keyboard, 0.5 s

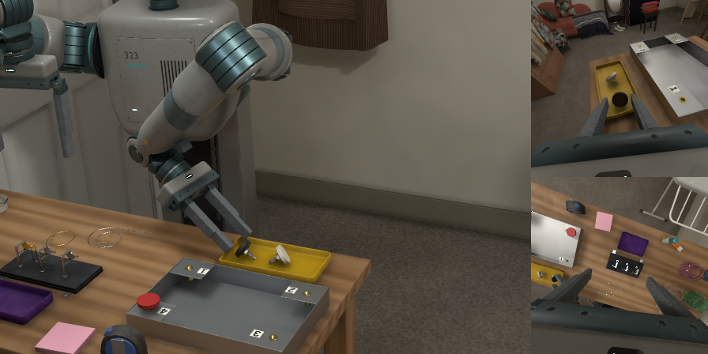R -449 612 1445, 0 100 0, -97 0 26, 128. L -106 863 1524, 65 62 -44, -56 0 -83, 52. Camera 904, -2 43 90, 100 5 0

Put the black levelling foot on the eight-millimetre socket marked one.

L> d7 f9 s5 x16
